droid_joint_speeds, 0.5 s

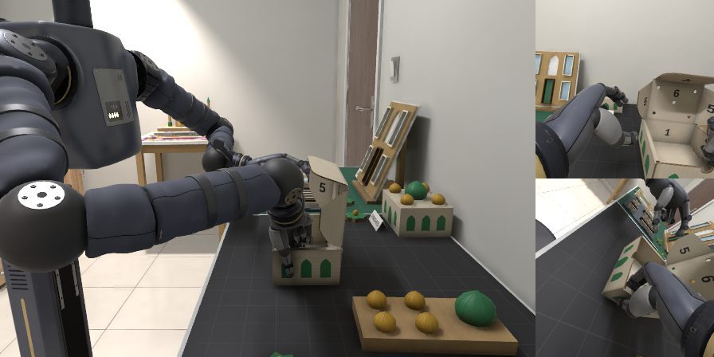R joints 47 45 -61 98 88 -60 -57, 487 -121 39, 13 4 -99, -6 100 4, 3, tips 12 33 124, 17 51 124, 3 51 123, -10 43 56, -22 42 51. L joints 41 48 -85 128 142 71 -47, 493 86 135, 65 -51 -56, -76 -40 -51, 63, tips 15 -8 124, 24 -86 126, 7 -86 125, -10 -40 66, -22 -39 59. Torso joints 678. Base. Camera 532 -797 378, -12 96 -24, 99 11 -2

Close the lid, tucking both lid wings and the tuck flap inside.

[0.00, 0.00, 0.00, 0.00, 0.00, 0.00, 0.00, 1.00, 0.000, 0.000, 0.000, 0.000, 0.000, 0.000, 0.000, 0.000, 0.000, 0.000, 0.000, 0.000, 0.000, 0.000, 0.000, -0.15, -0.33, 0.07, -0.03, -0.06, 0.60, -0.11, 0.34, 0.000, 0.000, 0.000, 0.000, 0.000, 0.000, 0.000, 0.000, 0.000, 0.000, 0.000, 0.000, 0.000, 0.000, 0.000, 0.000, 0.000, 0.000, 0.000]
